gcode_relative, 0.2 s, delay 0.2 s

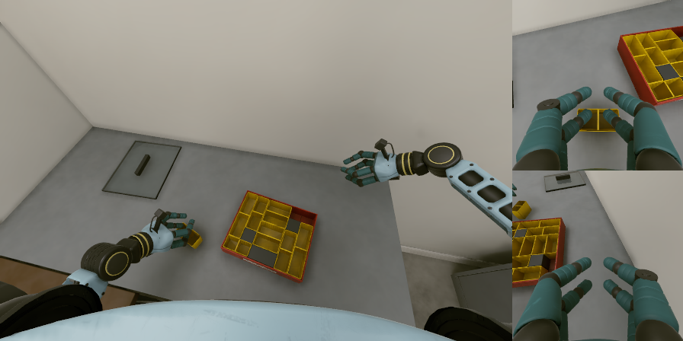R 501 -271 182, 31 68 -67, 91 -42 0, 15, tips 19 -16 131, 19 16 131, -19 16 131, -19 -16 131. L 324 232 104, 61 -38 -69, -52 -85 0, 15, tips 19 16 131, 19 -16 131, -19 -16 131, -19 16 131. Base. Head 3 56. Camera 123 3 708, 56 3 -83, 5 -100 0

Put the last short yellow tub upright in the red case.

T1 G91 G1 X0.0 Y0.0 Z0.0 A0.0 B0.0 C0.0 S15.3
T2 G91 G1 X-0.7 Y0.1 Z-16.2 A0.0 B0.0 C0.0 S9.6
T2 M100 (thumb) 0.0 -5.0 0.0
T2 M100 (index) 0.0 4.7 0.0
T2 M100 (middle) 0.0 3.9 0.0
T2 M100 (ring) 0.0 -5.6 0.1
